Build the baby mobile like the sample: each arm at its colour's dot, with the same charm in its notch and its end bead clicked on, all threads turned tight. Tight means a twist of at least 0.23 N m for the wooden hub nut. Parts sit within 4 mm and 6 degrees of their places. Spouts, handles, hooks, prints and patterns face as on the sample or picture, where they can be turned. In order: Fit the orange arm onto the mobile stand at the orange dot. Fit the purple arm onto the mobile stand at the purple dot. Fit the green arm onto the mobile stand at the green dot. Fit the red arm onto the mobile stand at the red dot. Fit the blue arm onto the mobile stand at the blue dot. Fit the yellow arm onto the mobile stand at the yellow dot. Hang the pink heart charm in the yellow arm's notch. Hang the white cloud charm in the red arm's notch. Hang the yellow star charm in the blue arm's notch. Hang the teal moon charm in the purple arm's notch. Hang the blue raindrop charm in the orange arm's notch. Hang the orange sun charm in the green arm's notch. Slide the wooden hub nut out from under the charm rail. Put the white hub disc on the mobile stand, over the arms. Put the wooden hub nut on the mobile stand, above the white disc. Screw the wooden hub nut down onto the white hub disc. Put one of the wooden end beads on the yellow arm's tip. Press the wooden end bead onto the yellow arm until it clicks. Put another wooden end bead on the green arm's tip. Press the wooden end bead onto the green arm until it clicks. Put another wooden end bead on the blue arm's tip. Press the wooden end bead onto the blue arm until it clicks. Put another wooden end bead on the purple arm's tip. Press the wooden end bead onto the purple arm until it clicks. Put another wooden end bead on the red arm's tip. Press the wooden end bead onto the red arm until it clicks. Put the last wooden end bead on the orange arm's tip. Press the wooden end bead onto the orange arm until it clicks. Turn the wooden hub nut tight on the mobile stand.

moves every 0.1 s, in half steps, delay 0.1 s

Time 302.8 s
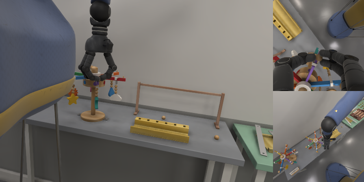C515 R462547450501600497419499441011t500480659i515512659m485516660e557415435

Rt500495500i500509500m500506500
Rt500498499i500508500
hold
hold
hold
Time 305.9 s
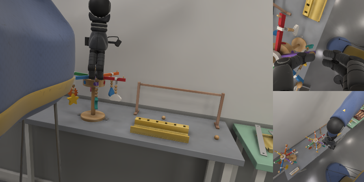C515 R463542444500600502508502400021t500477662i515522660m485522661e558408432

R496482500t500494504e505488492
R496484500t500496500
R498488498t500501496
R498492498t500505494
R498494498t500505494
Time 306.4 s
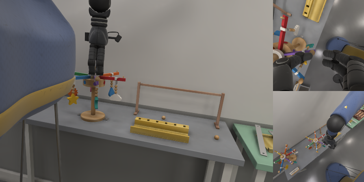C515 R462539444500600500507500400028t500471665i515522660m485522661e558406431

Rt500504496
hold
hold
R510504499t500498500i500503501m500502500
R528510498
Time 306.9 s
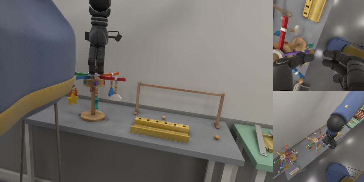C515 R463539444500600500507500400023t500477659i515522660m485522661e559406430

R554520499
R578528501i500501500e575530444
R602538503e587536427
R614542502500498500500e592540416
R620546502e590544409
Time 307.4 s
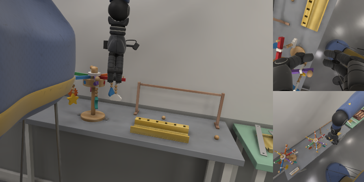C515 R483546445500600500508500400026t500475659i515524660m485524661e573411420

R620544504e582542409
R620544504e574542408
R620544504e566542409
R620546502e560540409
R620546502502498498500e552538412
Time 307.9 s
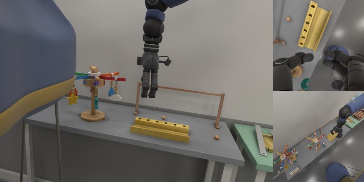C515 R519560446499600499508499400026t500475659i515524660m485524661e597424391

R620544504e543536419
R620542504e539534423
R620544502e532534430
R620544502e525532440
R620544504
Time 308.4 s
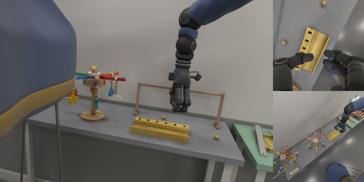C515 R548572447499600500509500400026t500475659i515524660m485524661e605431375

R620544504500498498500
R620544502e513526463
R620542504
R610540505e513546467
R596536504e513562467
